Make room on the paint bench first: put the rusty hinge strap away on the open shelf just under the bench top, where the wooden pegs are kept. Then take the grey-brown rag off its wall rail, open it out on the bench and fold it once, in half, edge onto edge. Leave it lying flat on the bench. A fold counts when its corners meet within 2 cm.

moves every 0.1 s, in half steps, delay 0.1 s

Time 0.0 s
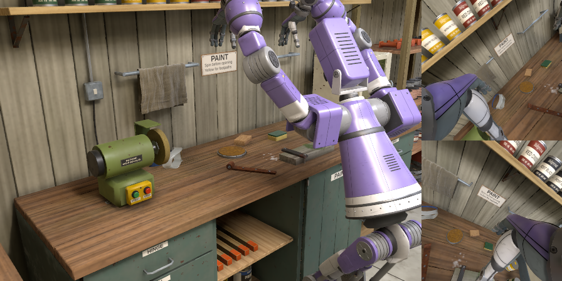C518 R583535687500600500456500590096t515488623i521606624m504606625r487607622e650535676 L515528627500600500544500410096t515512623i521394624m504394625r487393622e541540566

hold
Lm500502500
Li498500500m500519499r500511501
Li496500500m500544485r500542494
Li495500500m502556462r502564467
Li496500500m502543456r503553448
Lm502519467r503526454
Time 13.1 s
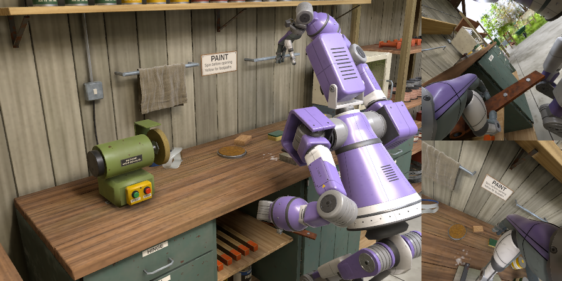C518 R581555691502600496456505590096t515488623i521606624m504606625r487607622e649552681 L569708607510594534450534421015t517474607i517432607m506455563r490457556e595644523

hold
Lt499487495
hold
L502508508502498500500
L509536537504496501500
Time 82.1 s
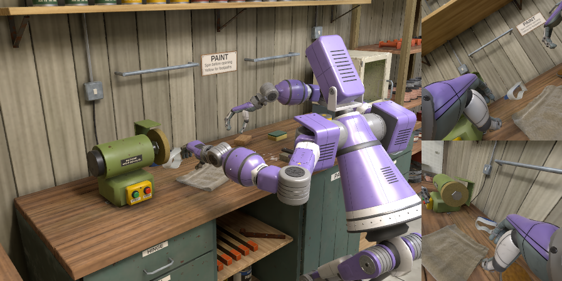C518 R525626681473595481407480531044t515517624i521576625m504576625r488577622e633594701 L481636613468578553552562440044t515483624i521424625m504424625r487423622e561622521

done
